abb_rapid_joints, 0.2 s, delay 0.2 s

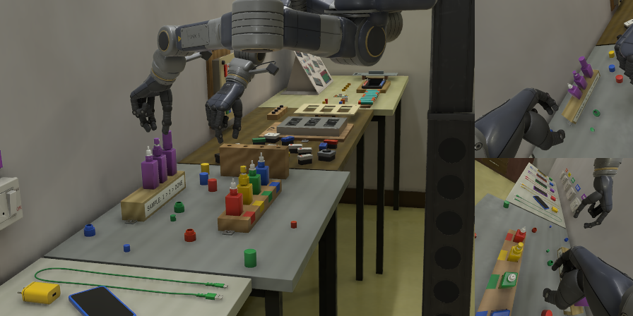R joints 26 100 -111 102 87 -31 15, 437 26 177, 0 0 -100, 43 90 0, 24, tips 15 19 124, 15 74 126, 6 43 74, -10 40 66, -21 39 60. L joints 59 100 -97 95 94 -46 8, 543 219 241, 0 -1 -100, -88 48 0, 39, tips 15 -20 125, 24 -74 125, 6 -74 125, -10 -40 66, -22 -39 60. Torso joints 598. Base. Camera -116 1641 576, 30 -92 -26, -95 -30 -4
T_ROB_R: MoveAbsJ [26.0,100.5,-110.6,102.1,86.6,-31.2,15.1], vmax, fine, tool0;
T_ROB_R: g_MoveTo 24.2;
T_ROB_R: Set_thumb [14.5,19.4,124.0];
T_ROB_R: Set_index [15.5,73.8,125.8];
T_ROB_R: Set_middle [6.5,43.4,73.8];
T_ROB_R: Set_ring [-10.1,40.4,66.0];
T_ROB_R: Set_little [-21.3,39.0,59.7];
T_ROB_L: MoveAbsJ [59.0,99.7,-96.7,95.0,94.2,-45.6,8.4], vmax, fine, tool0;
T_ROB_L: g_MoveTo 38.6;
T_ROB_L: Set_thumb [15.3,-20.1,124.6];
T_ROB_L: Set_index [23.7,-73.7,125.1];
T_ROB_L: Set_middle [6.1,-73.6,125.1];
T_ROB_L: Set_ring [-9.9,-40.4,65.9];
T_ROB_L: Set_little [-21.5,-39.5,59.5];
Set_torso [597.8];
Set_base [0.0,0.0,0.0];

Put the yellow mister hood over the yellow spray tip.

T_ROB_R: MoveAbsJ [38.7,94.3,-106.6,93.9,102.3,-36.4,-14.3], vmax, fine, tool0;
T_ROB_R: g_MoveTo 23.0;
T_ROB_R: Set_thumb [14.6,19.9,124.0];
T_ROB_R: Set_index [15.3,72.7,125.5];
T_ROB_R: Set_middle [6.5,43.4,74.0];
T_ROB_R: Set_ring [-10.1,40.5,65.7];
T_ROB_R: Set_little [-20.6,38.6,60.0];
T_ROB_L: MoveAbsJ [59.0,99.8,-96.6,95.0,94.3,-45.7,8.4], vmax, fine, tool0;
T_ROB_L: g_MoveTo 38.5;
T_ROB_L: Set_thumb [15.3,-19.7,124.4];
T_ROB_L: Set_index [23.7,-73.9,125.0];
T_ROB_L: Set_middle [6.1,-72.8,125.4];
T_ROB_L: Set_ring [-9.9,-40.5,65.6];
T_ROB_L: Set_little [-21.1,-39.6,58.9];
Set_torso [596.8];
Set_base [0.1,0.0,0.0];
